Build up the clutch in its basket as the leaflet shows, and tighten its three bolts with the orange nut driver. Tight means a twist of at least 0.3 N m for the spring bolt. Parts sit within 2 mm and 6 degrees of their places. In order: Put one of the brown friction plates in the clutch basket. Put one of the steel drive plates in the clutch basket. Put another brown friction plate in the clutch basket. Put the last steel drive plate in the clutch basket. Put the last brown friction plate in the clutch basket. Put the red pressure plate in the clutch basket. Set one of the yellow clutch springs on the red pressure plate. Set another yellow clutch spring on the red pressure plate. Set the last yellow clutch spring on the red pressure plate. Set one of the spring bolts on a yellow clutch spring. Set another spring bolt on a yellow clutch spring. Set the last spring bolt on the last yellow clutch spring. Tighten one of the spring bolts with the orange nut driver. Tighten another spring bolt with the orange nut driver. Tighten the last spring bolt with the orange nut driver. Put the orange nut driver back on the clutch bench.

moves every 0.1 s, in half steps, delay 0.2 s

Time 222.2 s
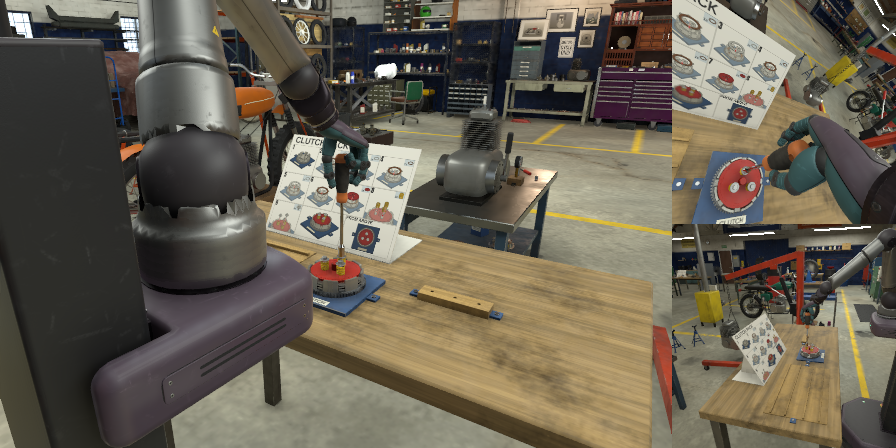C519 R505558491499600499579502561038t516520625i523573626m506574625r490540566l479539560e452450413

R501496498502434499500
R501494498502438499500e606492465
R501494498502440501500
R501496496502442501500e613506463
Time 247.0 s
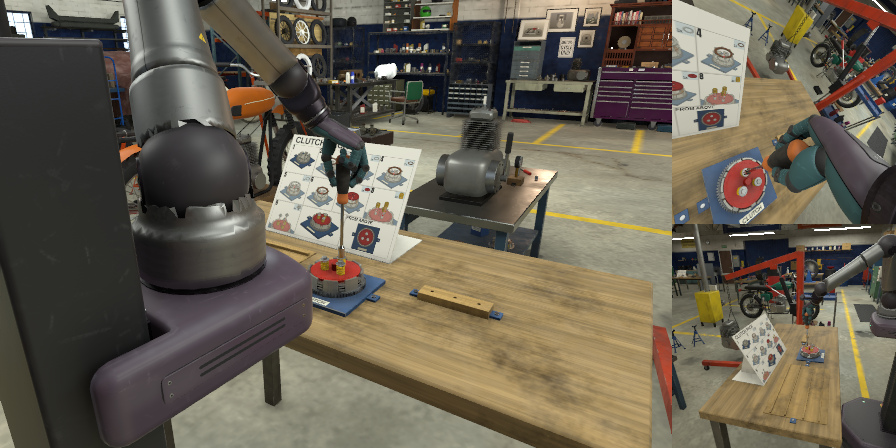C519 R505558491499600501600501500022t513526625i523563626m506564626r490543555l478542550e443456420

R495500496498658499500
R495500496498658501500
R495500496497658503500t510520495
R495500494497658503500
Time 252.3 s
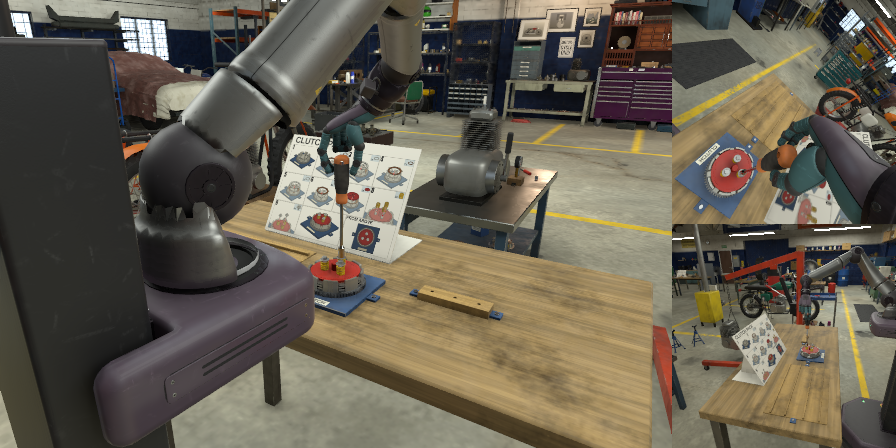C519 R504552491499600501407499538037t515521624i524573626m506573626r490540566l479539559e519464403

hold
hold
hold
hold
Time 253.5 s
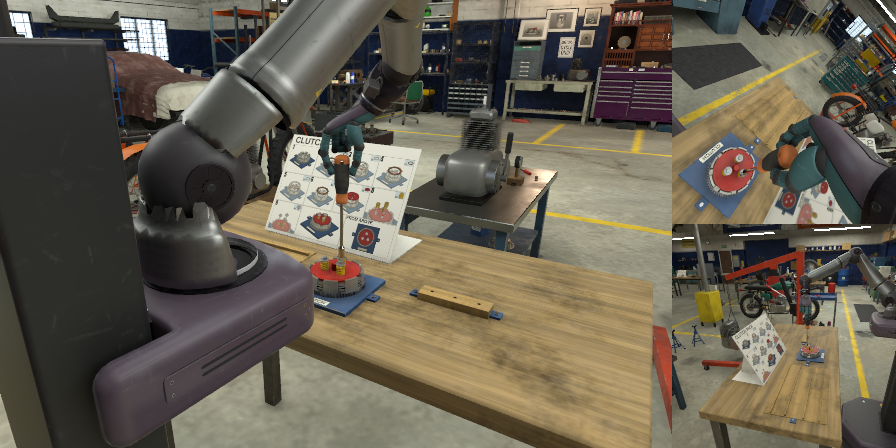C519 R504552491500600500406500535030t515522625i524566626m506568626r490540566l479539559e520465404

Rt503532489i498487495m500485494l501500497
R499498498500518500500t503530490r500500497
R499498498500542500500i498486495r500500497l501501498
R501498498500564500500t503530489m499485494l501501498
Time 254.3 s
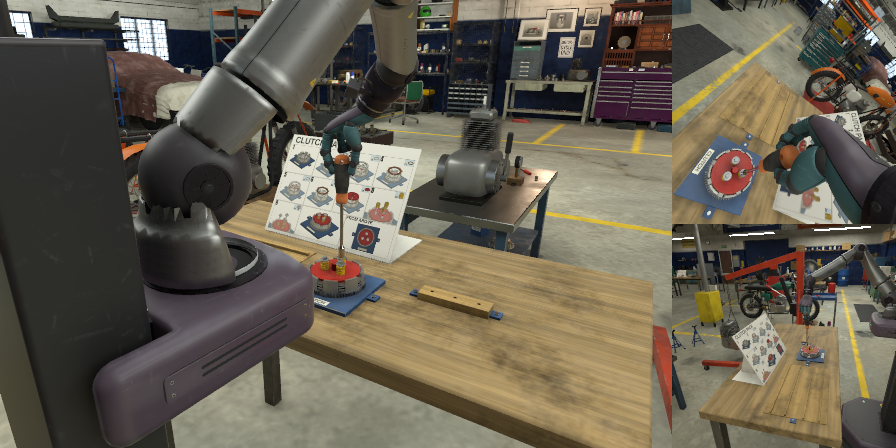C519 R504552491499600500423500563025t509526624i524564625m506568625r490540560l479540554e516460400

R502498499502584499500t518539483l500501498
R503496497501584498500t520538483m498477490r499501499
R503498497501584498500t521538483r499501499l500501499
R502496499501566498500
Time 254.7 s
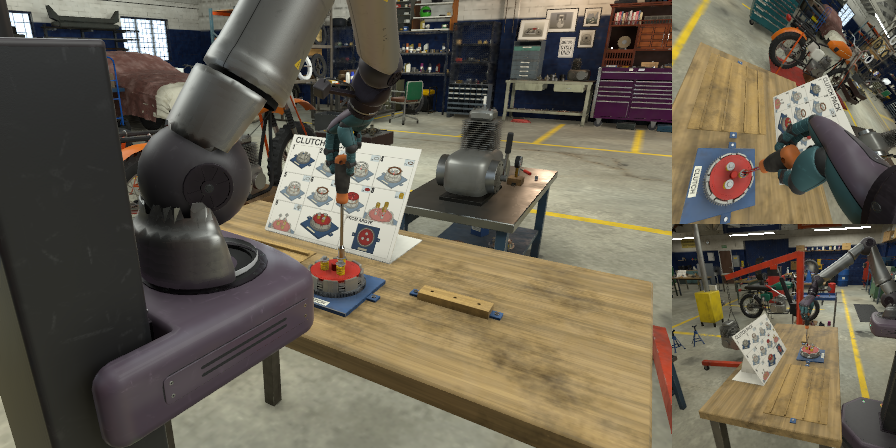C519 R504552491499600500458500591022t504528623i526562624m507568625r491541558l479541552e507452395

R502496499501542498500t522538482i495485494r500501499
Rt523538482r500502499
hold
R501496496t524539482i496483494
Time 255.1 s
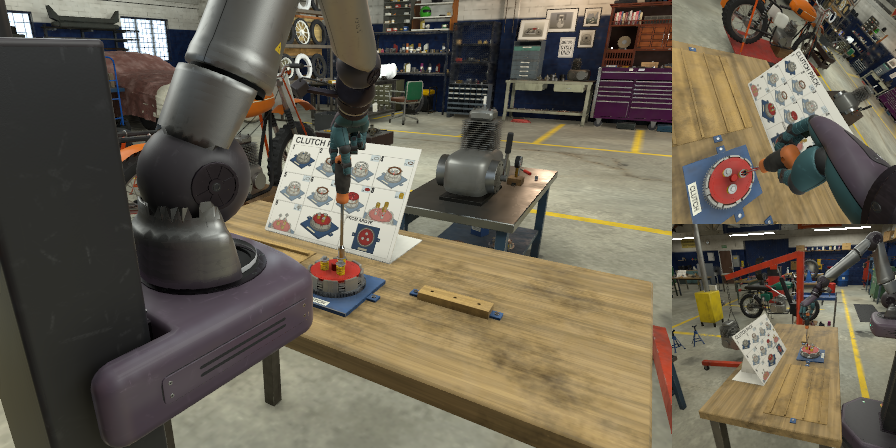C519 R504552491500600500490500599022t505528623i525562624m506567625r490542556l478542551e495447395

hold
hold
Ri495481492
R501498496500504500500
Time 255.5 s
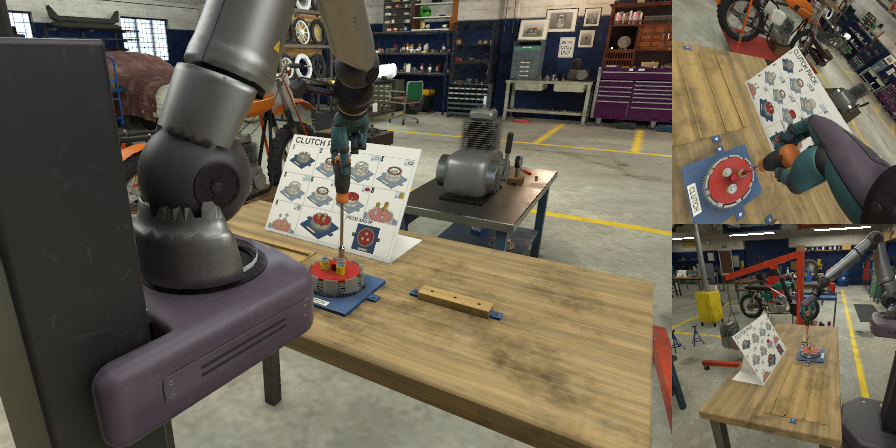C519 R504552491500600500491500600023t510527624i525564625m506567625r490543556l478542551e494447395

R501498496500522500500
R501500496500546500500
R499500496500564500500
R499498496500570500500e395484523
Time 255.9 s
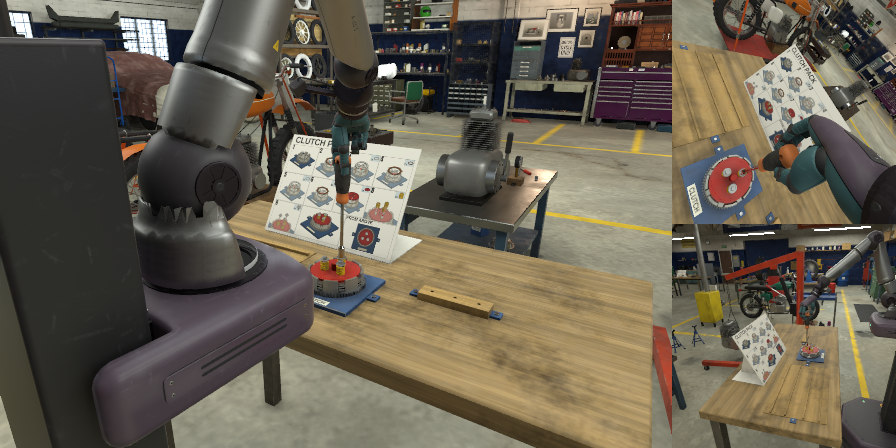C519 R504552491500600500496500600023t510527624i525564625m505566625r490543556l478542551e493446395

R501498496500570500500
R503498497500568500500e396496528
R503498497500568500500e396502528
R503498497500570500500
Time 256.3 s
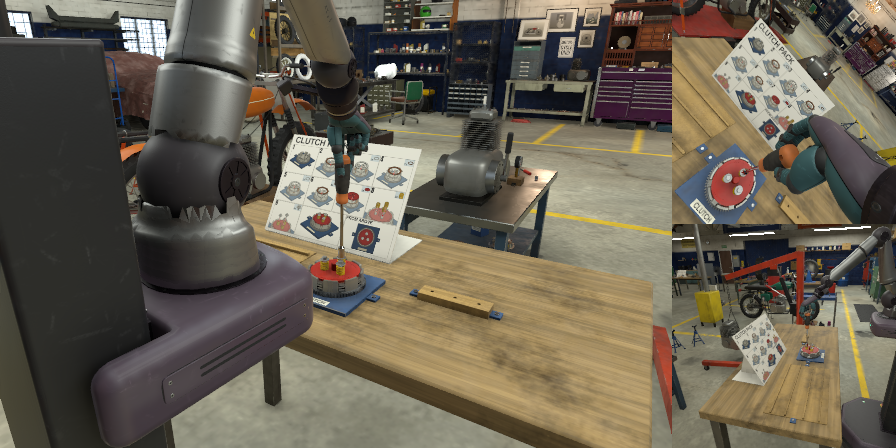C519 R504552491499600500531501595023t510527624i525564625m505566625r490543556l478542551e479444399

R503498497500578500500e391516537
R503498497501578498500
R503498497501560498500
R503496497501538498500
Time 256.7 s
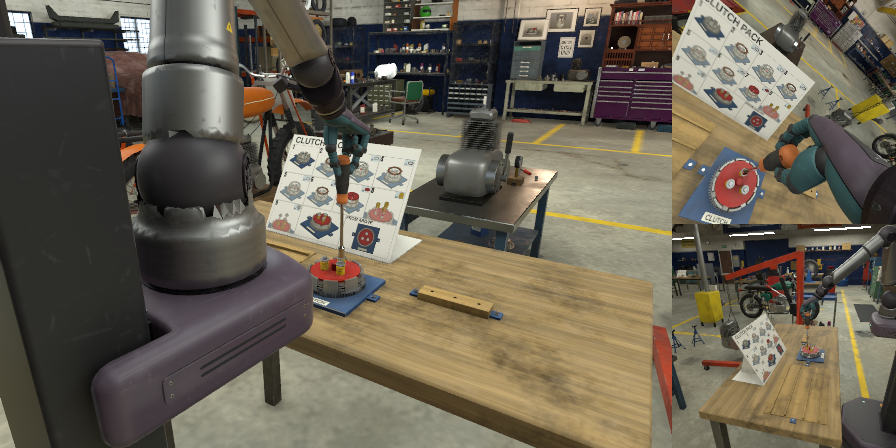C519 R504552491499600500563501578023t509527624i524564625m505567625r490543556l478542551e463444403

hold
hold
hold
hold
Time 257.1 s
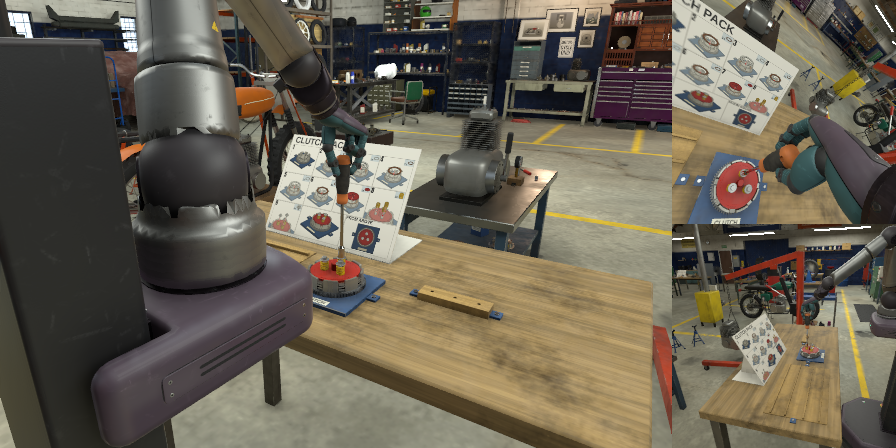C519 R504552491500600501576500565022t508528623i524564625m506567625r490543556l478542551e454446407

Rt515529489i497486495m500484493
Rt505509499i499496499m500495499
Rt500499500i500501500m500501500
R501498496t501497500i500504500m499503500
Rt503494499i500506500m500505499
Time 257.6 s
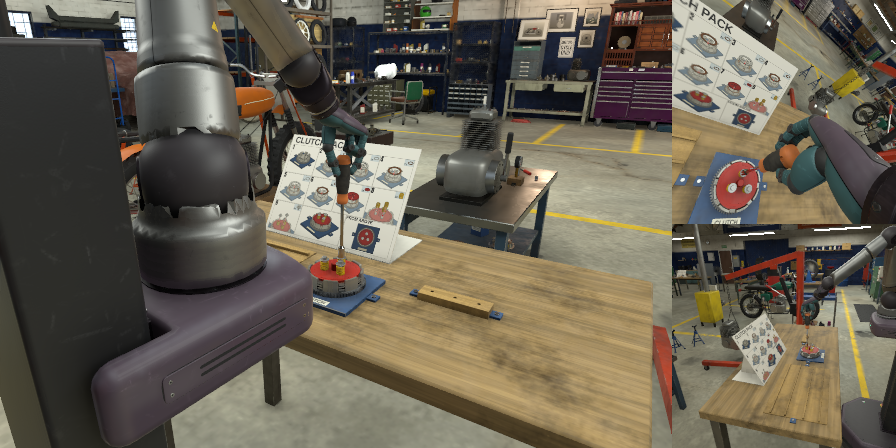C519 R504552491500600501577500564023t507527623i525563625m506567626r490543556l478542551e454447407

Rt506492500i500510500m500507499r500500503l500500503
Rt506495501i499509501m501503500r500499504l500499504
Rt505499501i499503500r500498507l501498506
Ri499499500r500499504
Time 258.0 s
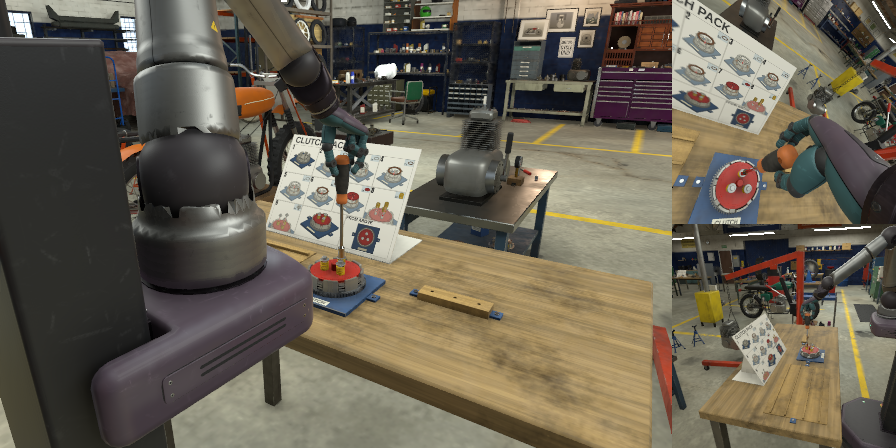C519 R504552491500600500578500563036t509521623i525570625m506573625r490543557l478542552e453447407

Rt502502500r500500503l500500502
Rr500500502l500500502
hold
Rl501499502
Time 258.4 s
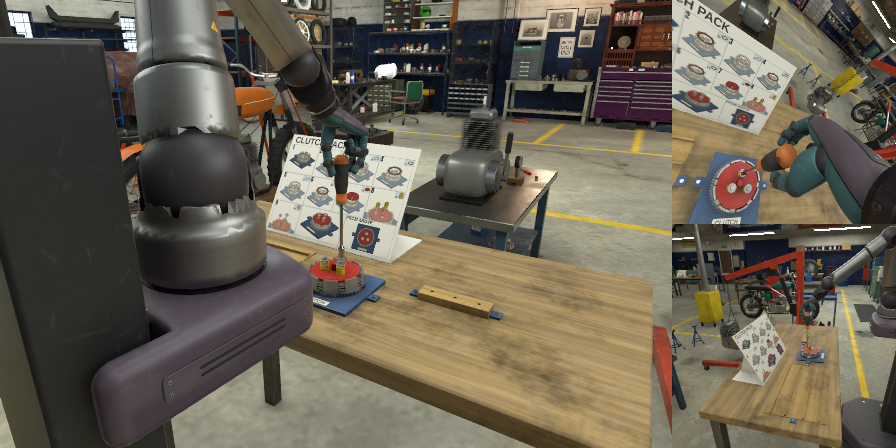C519 R504552491500600500578500563039t514520624i524573625m506574626r490541563l479540557e453447407

Rr500499501
hold
Rr500499501
hold
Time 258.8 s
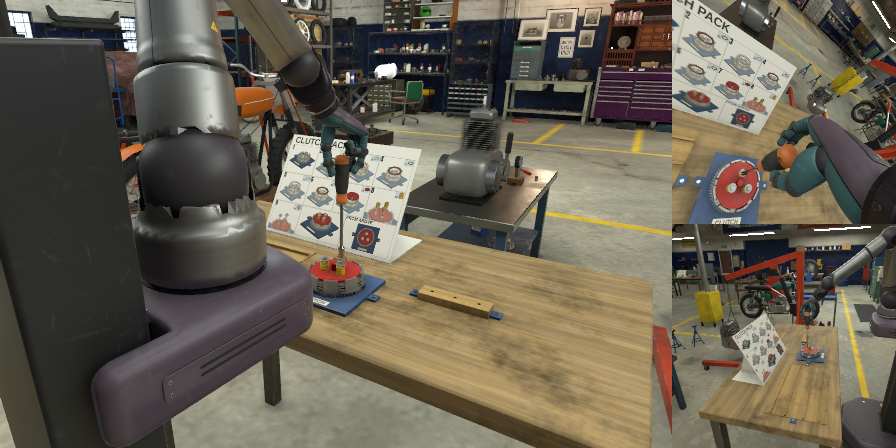C519 R504552491500600500578500563038t515520624i524573625m506574626r490541565l479539559e453447407

R503498497
R504498495
hold
hold
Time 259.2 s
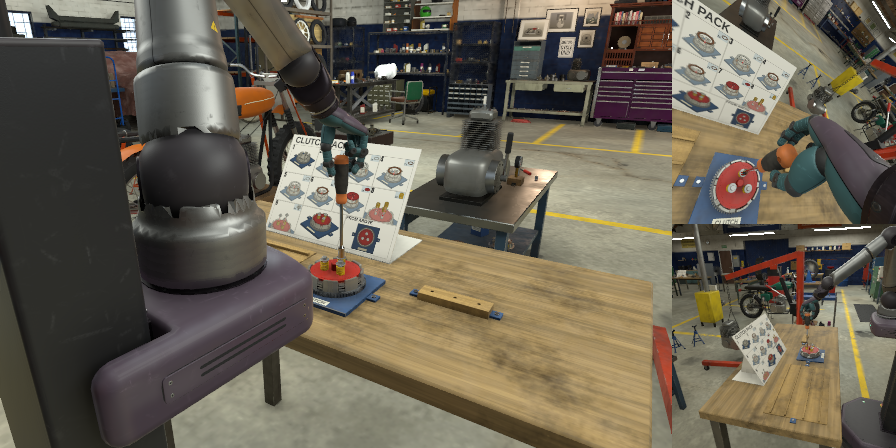C519 R504552491500600500578500563038t515520624i524573625m506574626r490540566l479539560e453447407

hold
hold
hold
R501498498500496500500
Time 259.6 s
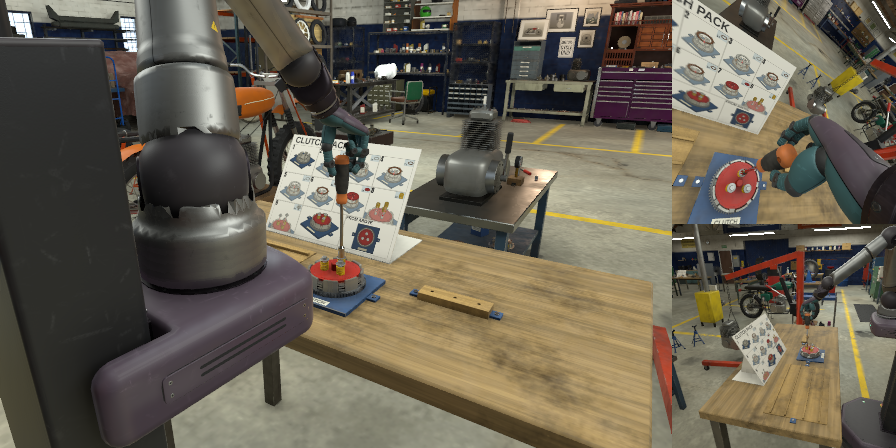C519 R504552491500600500578500563038t515520624i524573625m506574626r490540566l479539560e453447407

R501500498500480500500
R501504498500460500500
R501506496500444500500
R501506496500436500500e586486476
R501504498502434501500
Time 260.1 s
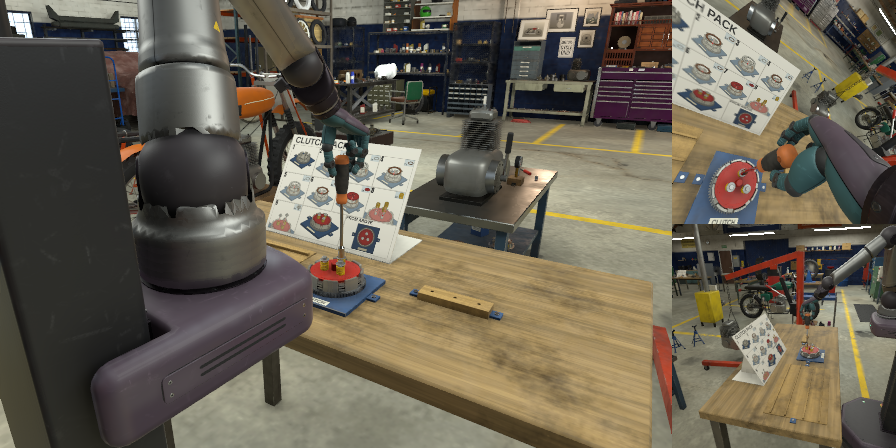C519 R504552491499600500572501569038t515520624i524573625m506574626r490540566l479539560e456446406

R499504498502434501500e600494473
R501504498502434499500
R501504498502436499500e604506474
R501502498502436499500
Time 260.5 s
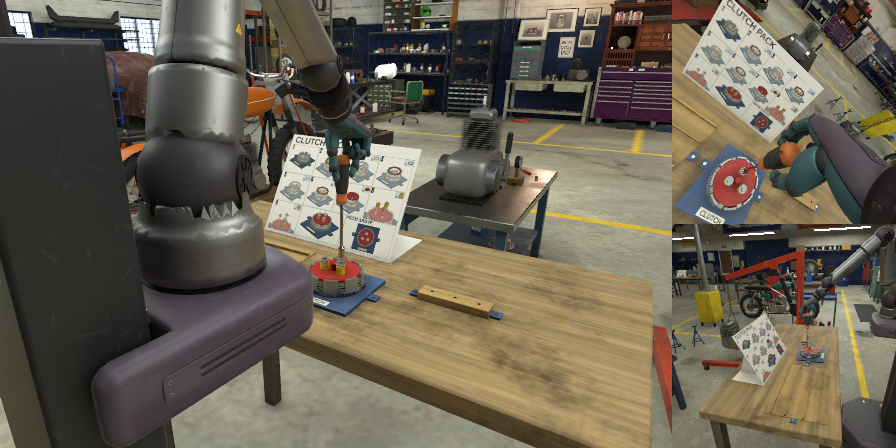C519 R504554491499600499544501590038t515520624i524573625m506574626r490540566l479539560e471444402

R501504498502432501500e604520479
R501506498502418501500
R498508499502406501500
R500508500502390501500
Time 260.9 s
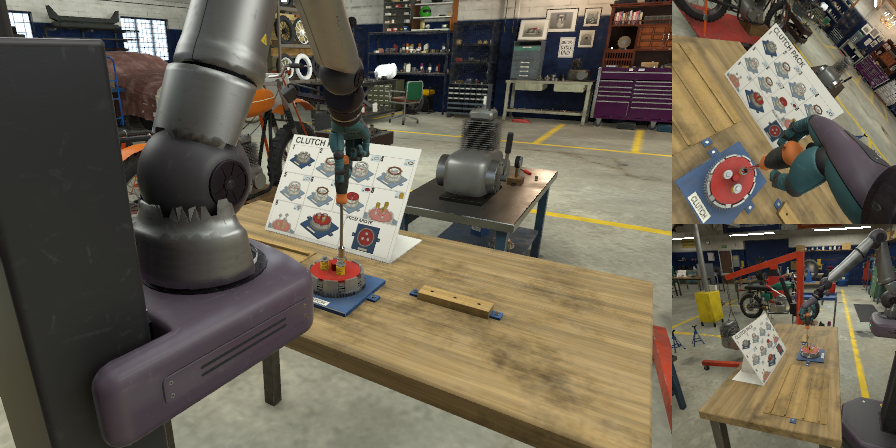C519 R504555491500600499510501599038t515520624i524573625m506574626r490540566l479539560e487445398

R501510498502372501500
R501510496501358502500e623592536
R501508496501348502500e603600560
R504504495501344502500e577604579
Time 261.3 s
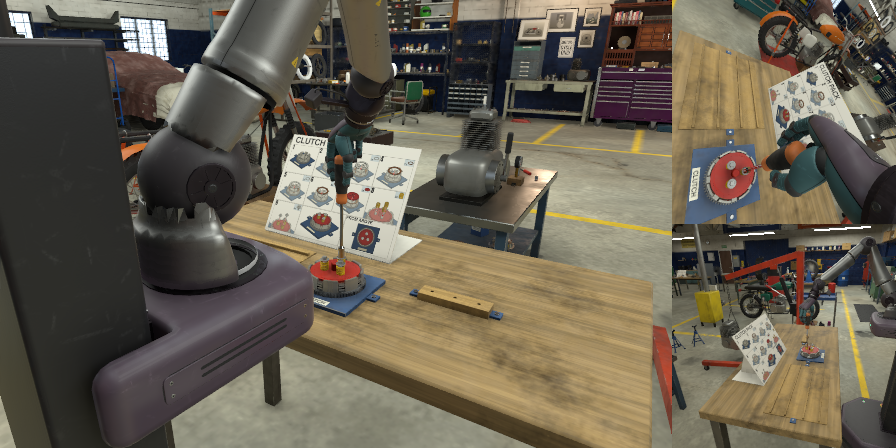C519 R504557491501600499455502589038t515520624i524573625m506574626r490540566l479539560e507454397

R504502495499344502500
R502502492500344500500
R502502494498344499500
R502504494498344499500
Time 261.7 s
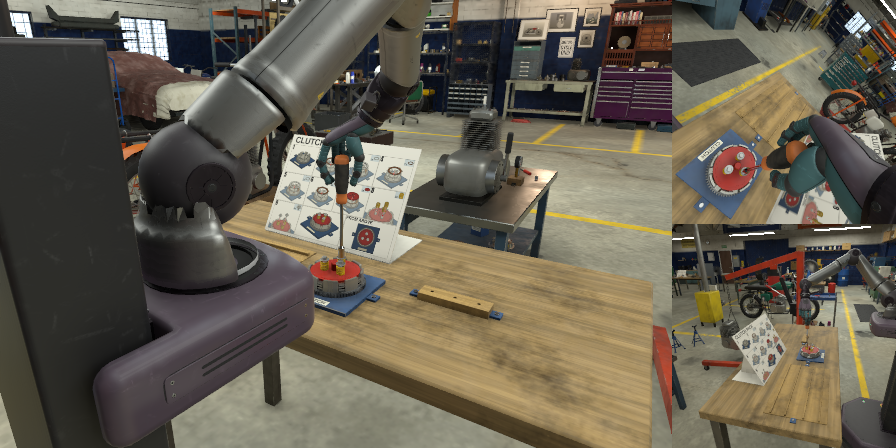C519 R504557491500600501404500527038t515520624i524573625m506574626r490540566l479539560e522469407

R501502496496342499500
R501500496496364499500t500504500i500496500m500494499
R499498498497410497500
R499498496497454497500t500504500i500496500m500495500
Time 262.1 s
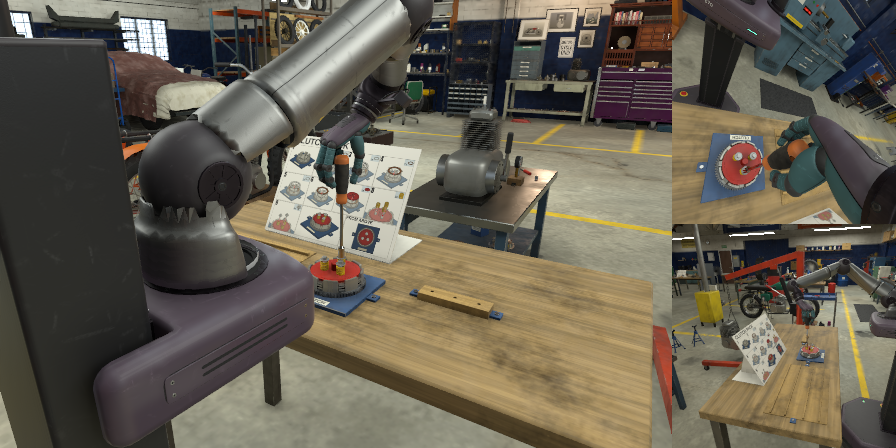C519 R504558491499600502417500445038t515520624i524573625m506574626r490540566l479539560e521482424

Rt500503500i500496500m500496500
Rt500503500i500496500m500496500
R501500498t500498500i500496500m500501500
Rt501500500i500501500m500499500
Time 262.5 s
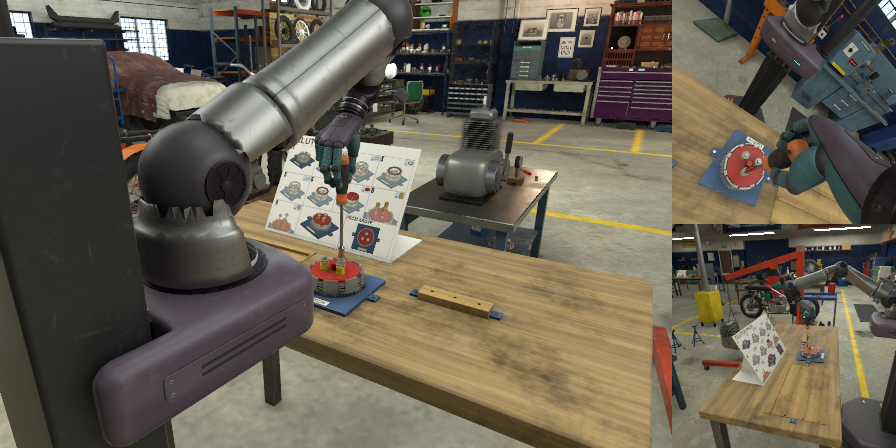C519 R504558490500600500444500417029t515524624i524568625m506568625r490540566l479539560e516485430

Rt501507499i499499500m500497499l500500499
Rt501514497i499496499m500494498r500500497l500500497
Rt500511498l501500497
Rt500511498i499494499m500494498r500500497
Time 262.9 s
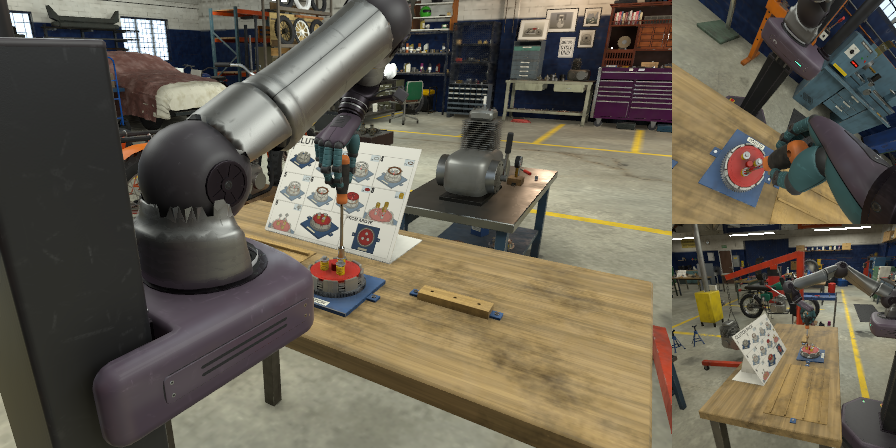C519 R504558491500600500444500417028t515524624i524567625m506567625r490540566l479539560e516485431

R501494496i499494498r500500497l501501497
R499488496
R497480495r500500497l500500498
R490476491500502500500r500500497l500500498
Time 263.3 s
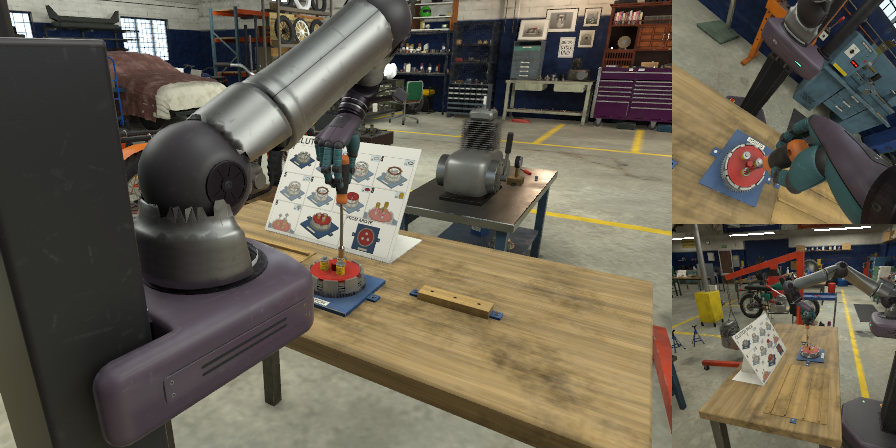C519 R504558491500600500444500417026t515526624i524566625m507566625r490540562l479539556e516485431

R479478486500506500500
R469482478500510500500t501512497r500501498l500501498
R460488474500514500500t501514497i499494499m499493498
R460494474502514501500t501515496i499493498m499492497r500501499
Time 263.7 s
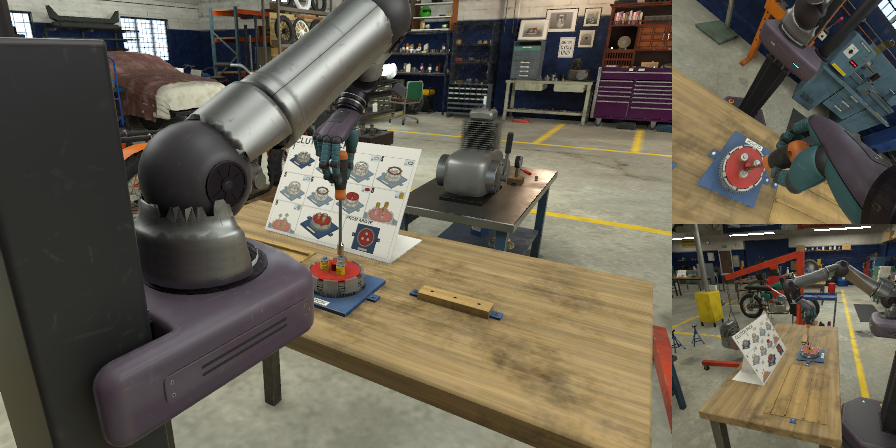C519 R503555490500600500444500417026t515525624i524566625m507566625r490540559l479540553e515483430

R465496477502512501500t502516496r499501499l500501499
R475498484500510500500
R486498490r500501499l500501499
hold
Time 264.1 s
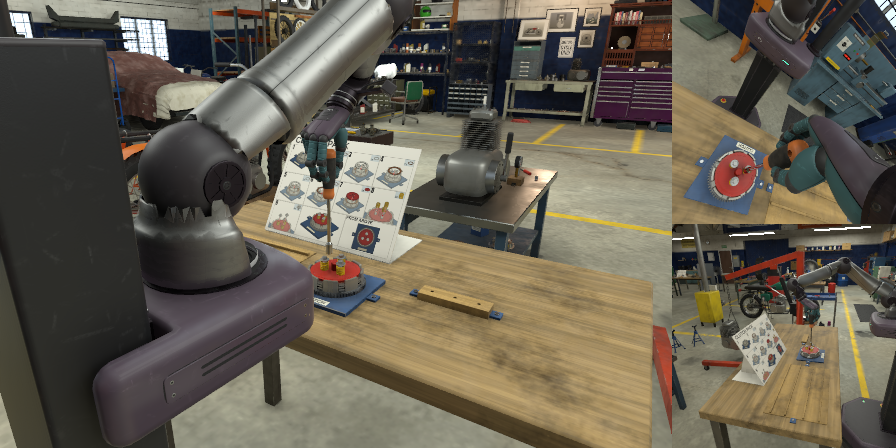C519 R497554486501600500438500422025t515526624i524566625m506566625r490541557l479541552e515479426

hold
Rt501516495r499502499
hold
hold
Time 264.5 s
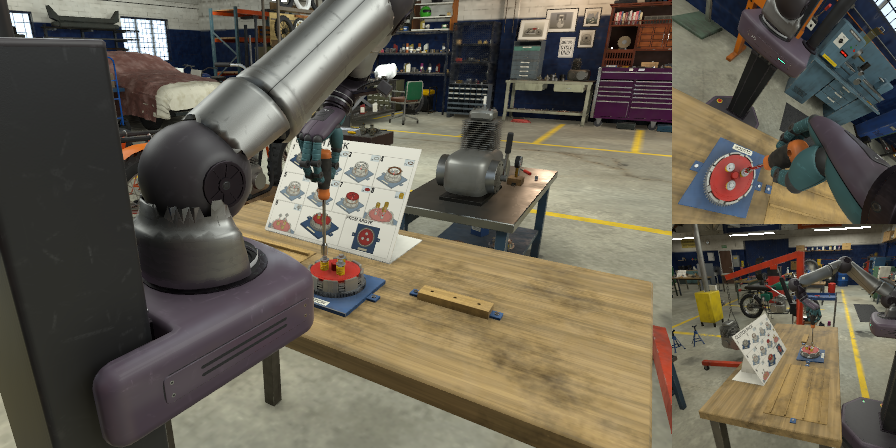C519 R495554486501600500436500423025t515526624i524566625m506566625r490542556l478542551e515478425

hold
R501500496502500501500
R501502496
R501504496504500501500t500515496
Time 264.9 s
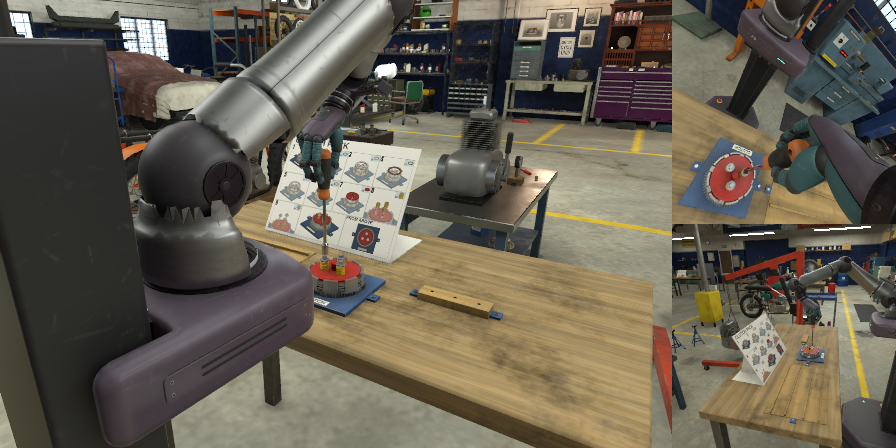C519 R495554486501600500436500423025t515526624i524566625m506566625r490543556l478542551e515478425

R499506498504498501500
R499506498
R499506496
R501504496502500501500
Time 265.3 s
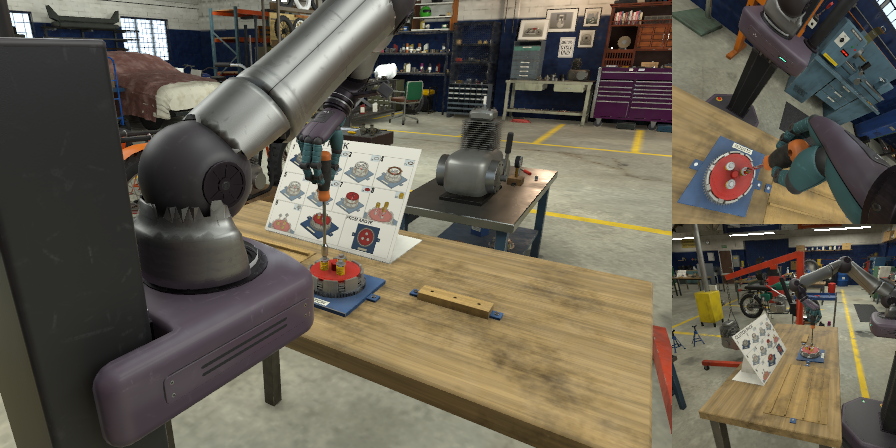C519 R495555486500600501436501423025t514526624i524566625m506566625r490543556l478542551e516478425

R501504496
R501498496500500500500
hold
hold
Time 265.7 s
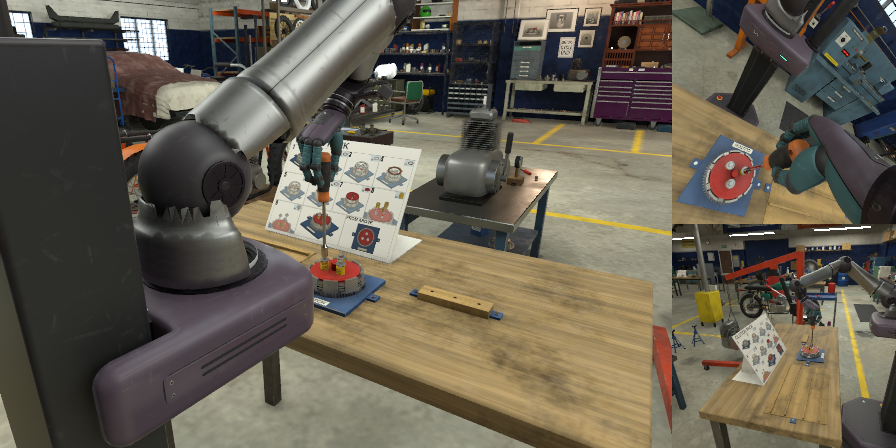C519 R495555486500600502436501423024t514526624i524566625m506566625r490543556l478542551e516478425

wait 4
R501496498502500501500
R501492498
R501492498500502500500
R501494498498502501500
hold
hold
